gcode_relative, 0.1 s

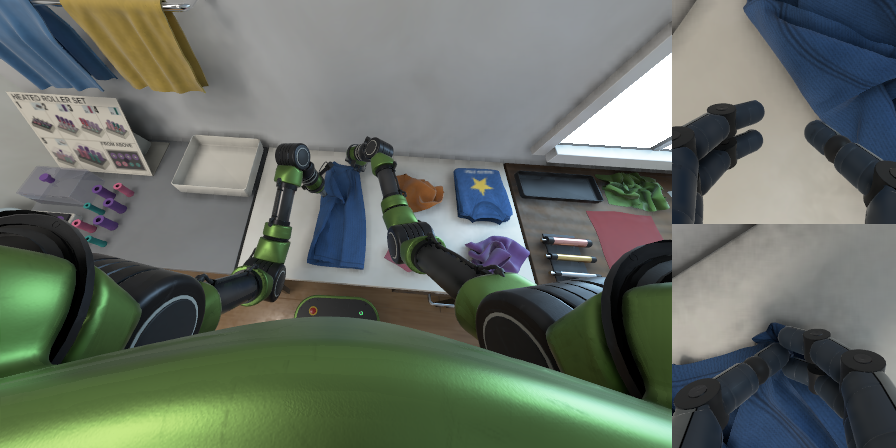R 726 -52 806, 31 -1 -95, -39 -91 -12, 0, tips 0 -5 145, 12 5 148, -12 5 145. L 576 100 881, 49 0 -87, -67 -63 -38, 29, tips 0 23 145, 12 -22 147, -12 -22 146. Base. Head 3 66. Camera 94 3 1600, 40 2 -91, 5 -100 0

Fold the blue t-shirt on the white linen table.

T2 G91 G1 X6.4 Y6.3 Z0.2 A-1.2 B1.5 C3.2 S28.7
